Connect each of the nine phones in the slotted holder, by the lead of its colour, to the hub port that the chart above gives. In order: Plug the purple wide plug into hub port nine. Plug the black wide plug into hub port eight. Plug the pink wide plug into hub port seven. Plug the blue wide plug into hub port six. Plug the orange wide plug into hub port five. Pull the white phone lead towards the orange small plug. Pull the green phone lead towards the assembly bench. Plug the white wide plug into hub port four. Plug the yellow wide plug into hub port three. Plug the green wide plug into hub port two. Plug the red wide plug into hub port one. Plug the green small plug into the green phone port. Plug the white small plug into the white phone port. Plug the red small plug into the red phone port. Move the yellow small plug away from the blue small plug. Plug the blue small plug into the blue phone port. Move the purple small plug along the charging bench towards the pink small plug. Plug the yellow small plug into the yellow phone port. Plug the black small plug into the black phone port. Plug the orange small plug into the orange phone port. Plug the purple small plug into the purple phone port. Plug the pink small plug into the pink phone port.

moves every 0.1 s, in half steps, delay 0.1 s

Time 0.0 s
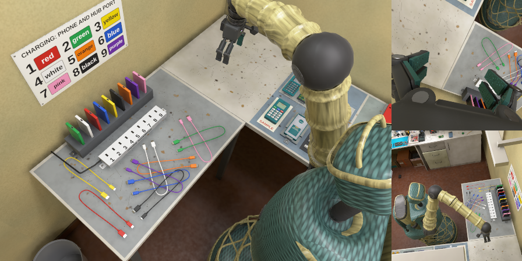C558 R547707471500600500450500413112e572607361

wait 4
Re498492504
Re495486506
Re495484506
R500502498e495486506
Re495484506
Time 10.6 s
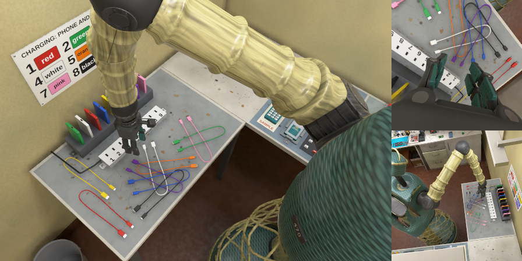C558 R464745383507600498469500405052e477572352

R506604501500518500500e458584567
R504592502500508500500e468572567
R502574500e477562558
R502550498e484546541
R502530498e491526529
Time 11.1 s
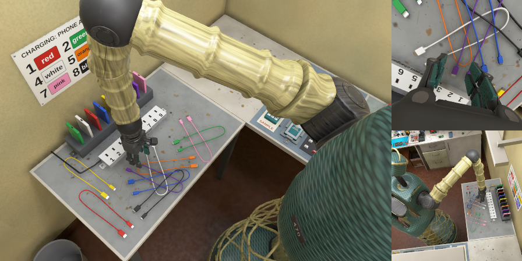C558 R465768384507600497460500408052e469591366

R500512500
hold
hold
hold
R500502498500500500475
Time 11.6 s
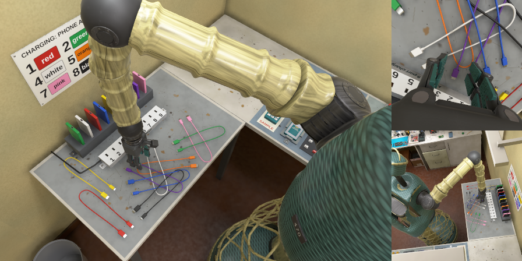C558 R465769384507600497460500408052e469592368

R498506498
R496510498500502498500
R496514498498504496500
R494518497497504494500
R494520497497506492500
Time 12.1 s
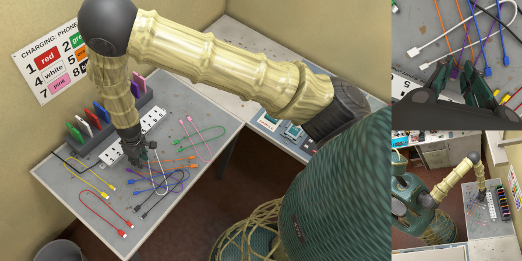C558 R464773383509599496458500409027e466597362

R496520498
R498518498498502498500
R500514500
R500508500500500500500
hold
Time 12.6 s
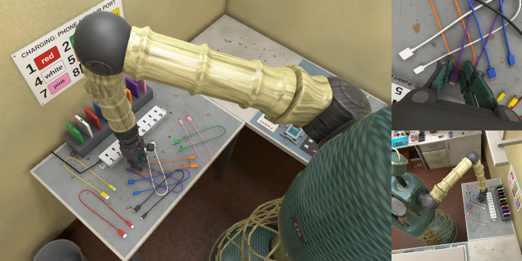C558 R463776383512599494456500410026e465602358

R500506500500500500486
R500506500
hold
hold
hold
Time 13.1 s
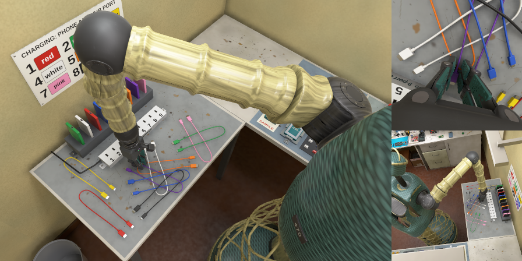C558 R463776383512599495456500410015e465602359

hold
R504496498498500498492
R512484499498500498492
R524462506500498498492e512462499
R537444515500494496500e515454485
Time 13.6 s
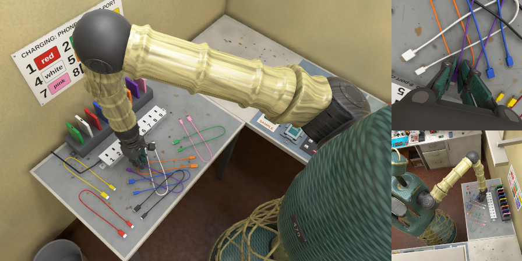C558 R466773384513599494457500410015e466598359

R544442530500484480500e507476438
R540448542501474464500e497512395
R532460549502470452500e489556377
R522468550501470446500e486584388
R517474556501472444500
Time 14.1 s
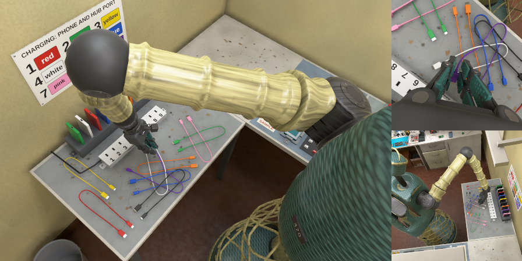C558 R475760394544590499479509403015e465603337

R515478560503472446500
R510484565505470446500
R504488569507468448500
R500490572510462453500e495608469
R499492574514458459500e502604460
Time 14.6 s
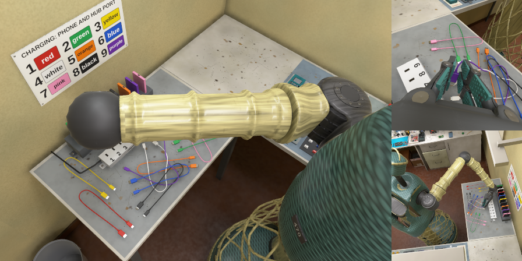C558 R477755412578560519513515402015e462628328

R500496570515452463500e508596453
R496498564515450467500e515594445
R493498560513448467500e522594438
R491498555513446467500
R491502559509448465500
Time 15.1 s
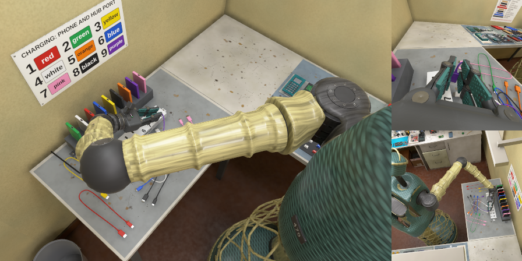C558 R476754430574530560559514420015e466652315

R490508563505452464500
R489522561502468474500
R489536553499482484500
R493536534499492492500
R497530512
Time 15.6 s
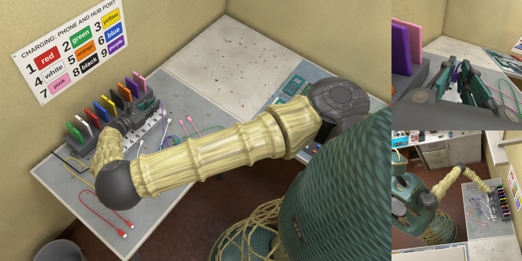C558 R474760444562515577578500437015e469669316

R502516502
hold
hold
hold
hold
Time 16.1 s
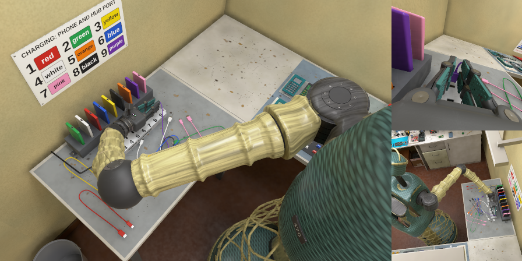C558 R474762445562515577578500438015e469671317

hold
hold
hold
hold
hold
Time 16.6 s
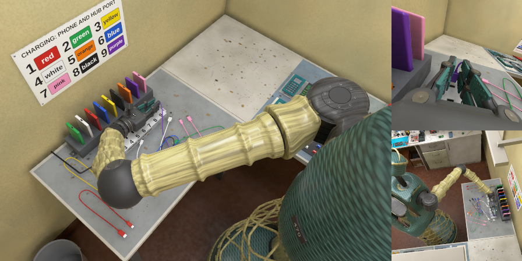C558 R474762445562515577578500437015e469671317

hold
hold
R500498496500500500507
R501500494
R502502496
R504504500502500498500
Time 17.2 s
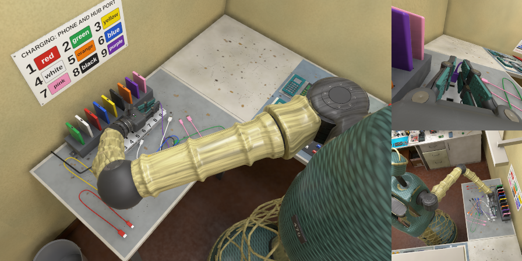C558 R474762444562515577578500438015e469671317

R504506502
R502506502
R502506500
R502506498498500502500
R498502496496500504500
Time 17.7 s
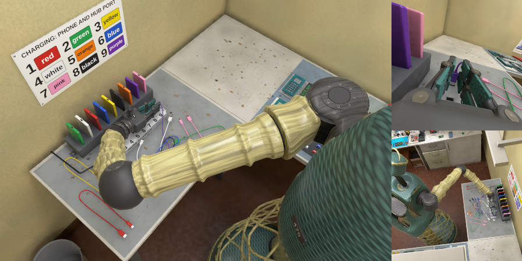C558 R475764444562514577578500438015e469672317

R493500491493500505500
R491500489492500505500
R489500487492498505500
R491502487493498505500
hold
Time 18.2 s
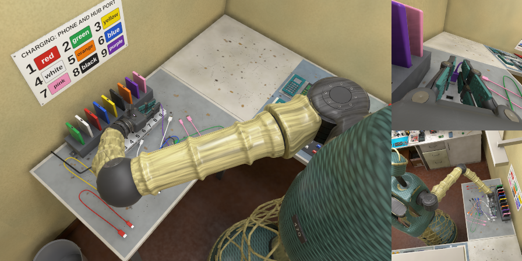C558 R474763443561519577578500438016e468669317

hold
R495502493
hold
hold
R496502496498500502490
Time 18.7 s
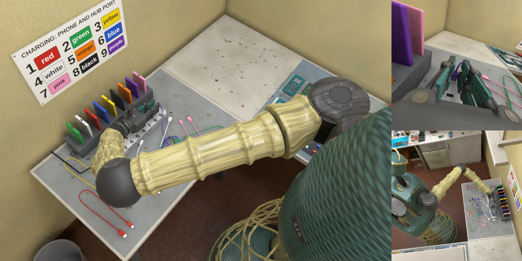C558 R474764443561520577578500438015e468668317

R500502498
hold
hold
R498510498e502508498
R498516498e504514498
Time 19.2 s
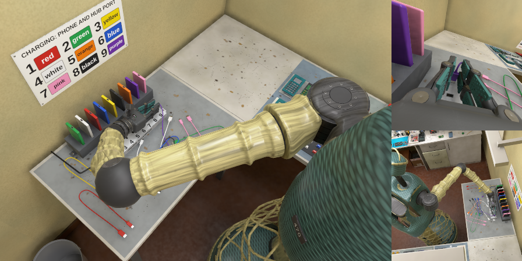C558 R474764443561520577578500438015e468669317

R498520498
R498526498
hold
hold
R500510498
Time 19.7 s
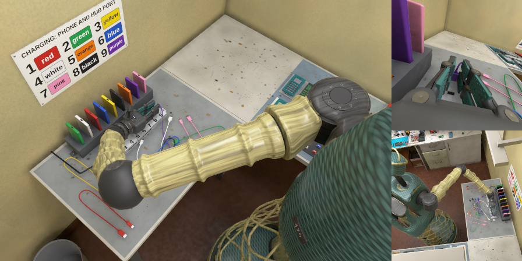C558 R474765443561519577578500438015e469671317

R500504498
hold
hold
R500504498498500502513
hold
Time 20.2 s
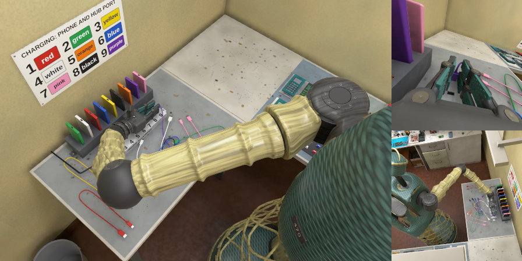C558 R474765443561520577578500438015e469670317

hold
hold
hold
hold
hold
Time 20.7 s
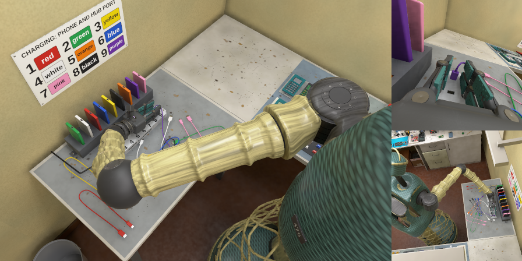C558 R474766443561521577578500438028e469670317

hold
R496498496
R489496487
R480484474
R473464463
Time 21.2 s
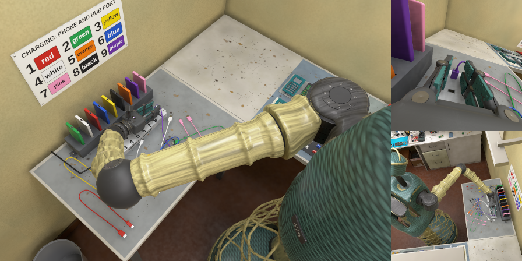C558 R472765441561521577578500438028e469668315

R475438462
R481412464
R492410453494500501500
R500432430479498506500e509386449
R509462417465496513500
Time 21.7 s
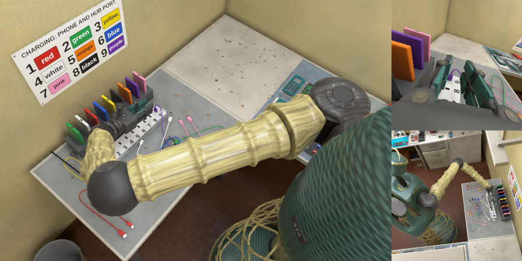C558 R467747429560526576579499439028e469645304

R513482417454494518500
R517498421448492521500
R519504421444490523500
R519506419446488525500
R518508415445486527500
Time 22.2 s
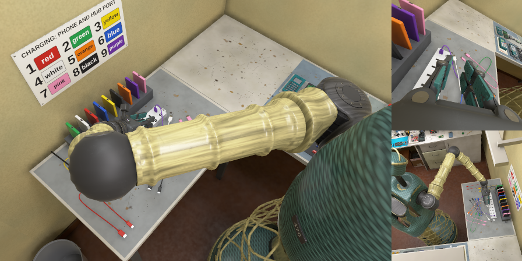C558 R471744407545566560585489449028e472604308

R518512415447486527500
R517514417447486527500
R517520419449484528524
R517528419451482530500
R515540417458484526500
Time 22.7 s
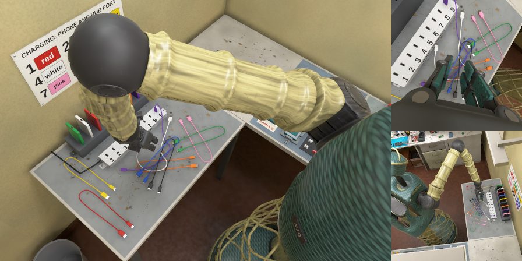C558 R475748384516595526594493468033e476576342

R511556417468488519500
R510572427479490512500
R506578450489496507500
R504568474
R503550490498500500500
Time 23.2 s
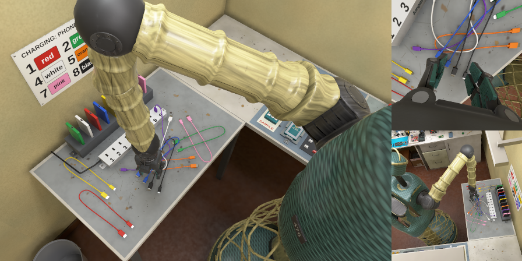C558 R478764367502600508597500477052e469588352

R502528498
hold
hold
R500500498
hold
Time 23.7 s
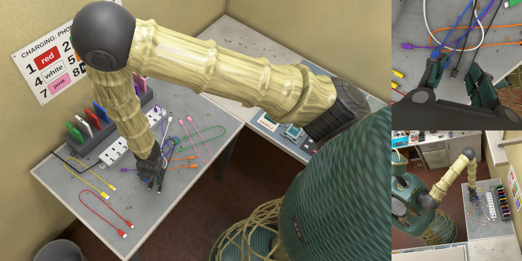C558 R478770366502600507597500477052e468592352

hold
hold
R502500502
hold
R500500502
hold
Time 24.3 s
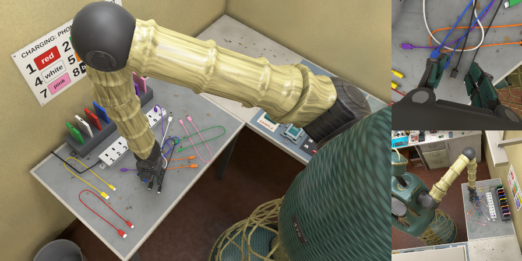C558 R478770366502600507597500477052e468592353

hold
hold
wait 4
R501500494500500500473
R497500488
R494500475
